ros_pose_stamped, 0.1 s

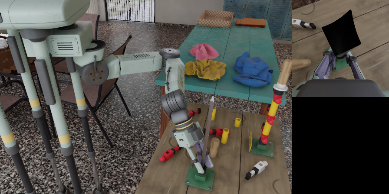R 645 -311 69, 41 -40 -82, -71 -71 0, 26. Base. Camera 463 -884 697, -2 85 -52, 100 1 -2
pose: {position: {x: 0.6452, y: -0.3114, z: 0.0685}, orientation: {x: 0.882, y: -0.364, z: 0.277, w: 0.114}}
gripper: {position: 0.0256}
base: {forward: 0.0000, left: 0.0000, turn_left: 0.000}

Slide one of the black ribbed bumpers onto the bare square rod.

pose: {position: {x: 0.6452, y: -0.3114, z: 0.0595}, orientation: {x: 0.882, y: -0.364, z: 0.276, w: 0.113}}
gripper: {position: 0.0418}
base: {forward: -0.0003, left: 0.0000, turn_left: 0.000}
